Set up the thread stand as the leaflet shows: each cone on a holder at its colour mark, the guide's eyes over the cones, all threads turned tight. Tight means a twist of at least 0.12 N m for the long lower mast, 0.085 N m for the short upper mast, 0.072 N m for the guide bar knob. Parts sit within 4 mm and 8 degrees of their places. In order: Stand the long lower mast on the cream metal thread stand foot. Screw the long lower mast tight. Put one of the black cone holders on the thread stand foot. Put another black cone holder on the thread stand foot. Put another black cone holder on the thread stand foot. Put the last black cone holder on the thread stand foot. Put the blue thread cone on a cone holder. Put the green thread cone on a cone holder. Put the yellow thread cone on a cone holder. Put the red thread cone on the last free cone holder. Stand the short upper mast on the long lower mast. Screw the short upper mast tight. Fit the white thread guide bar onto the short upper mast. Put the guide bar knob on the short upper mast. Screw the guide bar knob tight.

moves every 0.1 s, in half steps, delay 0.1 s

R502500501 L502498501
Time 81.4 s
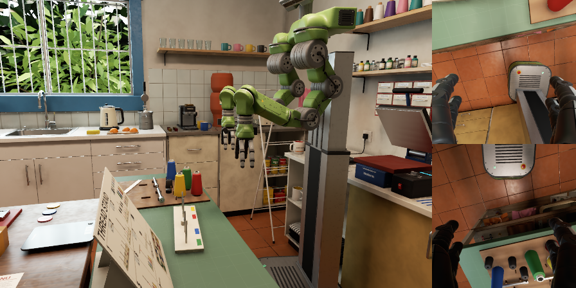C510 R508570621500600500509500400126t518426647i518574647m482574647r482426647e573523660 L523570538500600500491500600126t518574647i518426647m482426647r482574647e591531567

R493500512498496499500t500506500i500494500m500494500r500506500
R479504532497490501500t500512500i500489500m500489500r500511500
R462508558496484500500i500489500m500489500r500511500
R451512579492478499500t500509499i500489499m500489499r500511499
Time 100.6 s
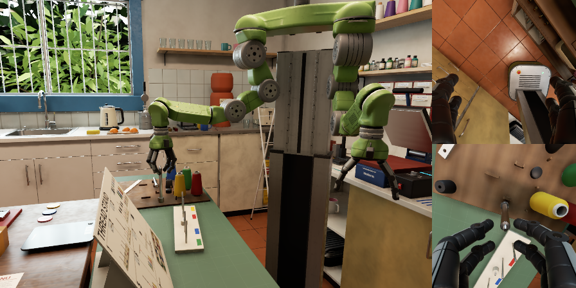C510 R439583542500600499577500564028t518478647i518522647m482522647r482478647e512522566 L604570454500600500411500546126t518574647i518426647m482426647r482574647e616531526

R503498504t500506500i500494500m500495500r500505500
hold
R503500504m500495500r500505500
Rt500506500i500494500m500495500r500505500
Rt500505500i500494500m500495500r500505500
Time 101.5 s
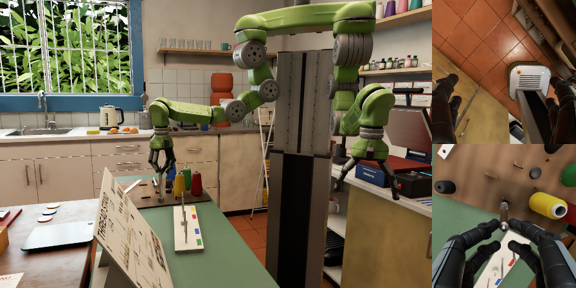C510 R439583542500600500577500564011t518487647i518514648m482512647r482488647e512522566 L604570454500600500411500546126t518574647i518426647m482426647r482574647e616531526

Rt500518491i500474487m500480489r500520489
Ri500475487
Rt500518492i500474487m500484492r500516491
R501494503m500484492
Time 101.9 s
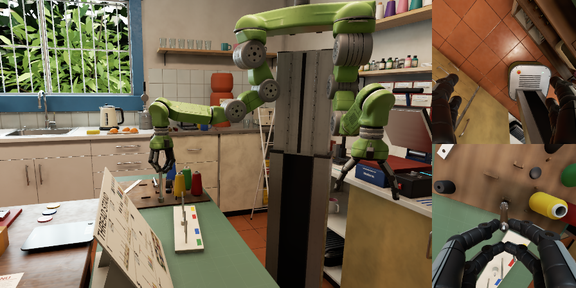C510 R439583542500600500577500564008t518488646i518512647m482506643r482495643e512522566 L604570454500600500411500546126t518574647i518426647m482426647r482574647e616531526

R502488501
R501470494500494500500t500515493i500477489m500487494r500513494
R499452479500484500500t500510496i500484494m500494498r500506498
R495460448500460500500t500508497i500487495m500496499r500503499
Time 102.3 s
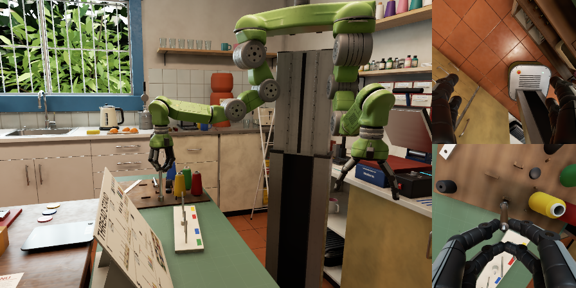C510 R439580542500600500576500565008t518488647i518513647m482506643r482495644e512521566 L604570454500600500411500546126t518574647i518426647m482426647r482574647e616531526

R495478419500436500500t500510496i500484493m500494497r500506497
R505490408500422500500t500512495i500482492m500491496r500509496
R518492413500418500500t500513494i500480491m500490495r500510495
R536492426500416500500t500515493i500479490m500488494r500512494
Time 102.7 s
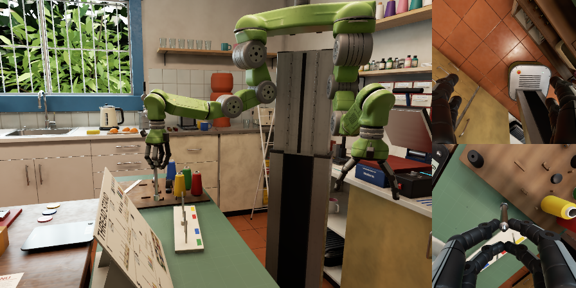C510 R438575527500600500544500590009t518488647i518513647m482506644r482494644e507517561 L604570454500600500411500546126t518574647i518426647m482426647r482574647e616531526

R552490439497416501500t500516493i500477489m500487493r500513493e517506489
R565492448497418501500m500486493r500514493e527516496
R572492452498418499500i500476488e530510499
R574490452498418499500e528506499
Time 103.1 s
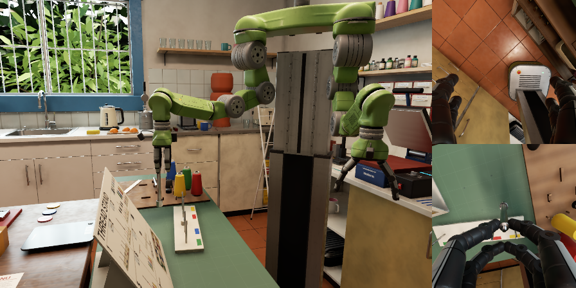C510 R448574513500600500484500599008t518489647i518513647m482506644r482495644e510518558 L604570454500600500411500546126t518574647i518426647m482426647r482574647e616532526

R569492452498418499500i500477489m500487493e523504498
R565494452500420500500e518502496
R561494455500424500500e514504494
R548494464499440497500t500515493m500488494r500512494e510502494
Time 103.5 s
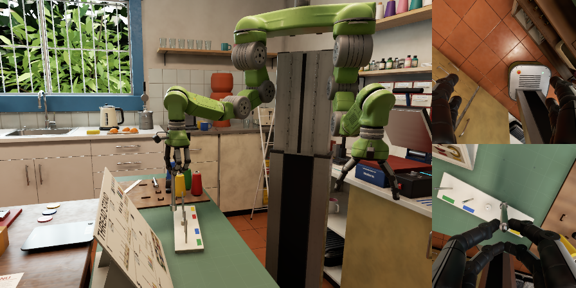C510 R462572502499600500431499573008t518489647i518513647m482506644r482495644e516519558 L604570454500600500411500546126t518574647i518426647m482426647r482574647e616532526

R532494478499462497500e505498496
R516496490498482499500e502496496
Re500500500
hold
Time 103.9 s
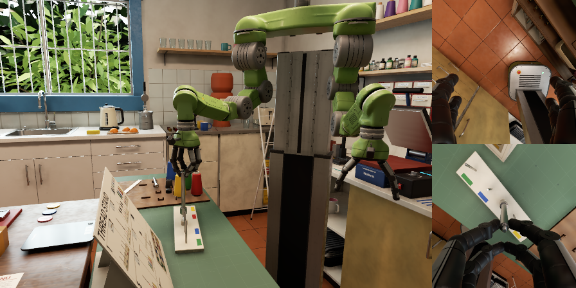C510 R470572497500600500412500547008t518489647i518513647m482506644r482495644e517519557 L604570454500600500411500546126t518574647i518426647m482426647r482574647e616532526

hold
R500498500500500500500
hold
R503510499500506500500
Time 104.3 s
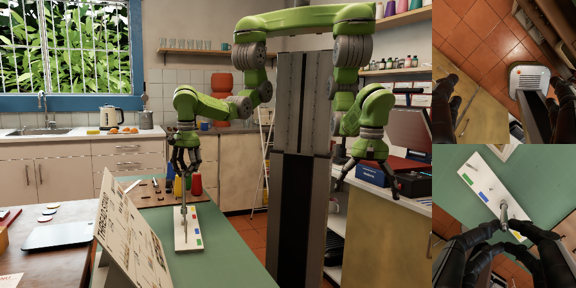C510 R470572497500600500412500547008t518489647i518513647m482506644r482495644e517519557 L604570454500600500411500546126t518574647i518426647m482426647r482574647e616532526

R504520497502516501500
R506520496502534501500
R506512496500550500500
R506506496500550500500
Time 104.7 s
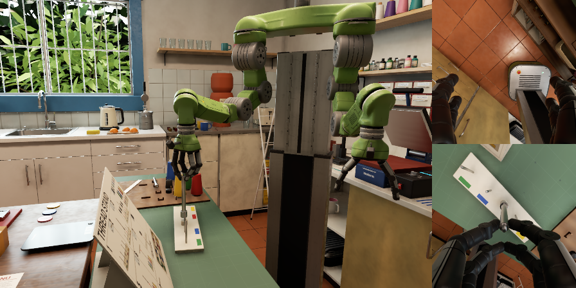C510 R470575496500600501418499558008t518489647i518513647m482506644r482495644e517521556 L604570454500600500411500546126t518574647i518426647m482426647r482574647e616532526

R505502498500540500500
R504500500500522500500
hold
hold
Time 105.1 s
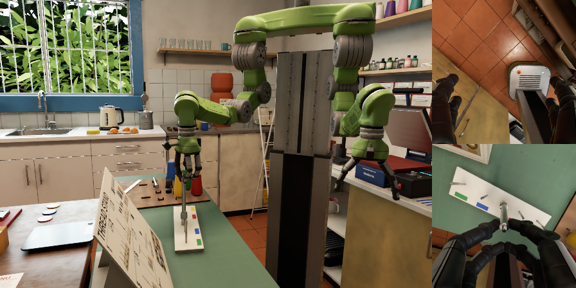C510 R471576495501600501438499579008t518489647i518513647m482506644r482495644e517522556 L604570454500600500411500546126t518574647i518426647m482426647r482574647e616532526

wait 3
R499498502
hold
hold
R501498503
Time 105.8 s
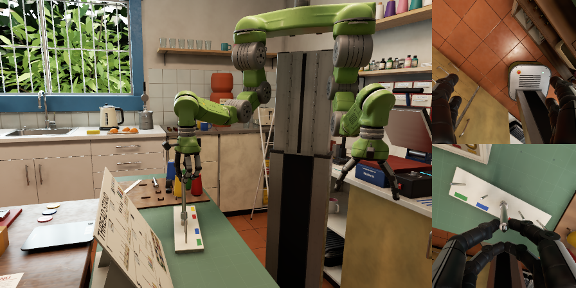C510 R471576495501600501438499579008t518489647i518513647m482506644r482495644e517522555 L604570454500600500411500546126t518574647i518426647m482426647r482574647e616532526

hold
Rt500514494i500478490
R502500501499504502500t500513494i500480491m500490495r500510495
R502502501499508502500t500512495i500481492m500491496r500509496
R503504499500516500500i500482492m500492496r500508496
R503504499500526500500t500511495i500483492
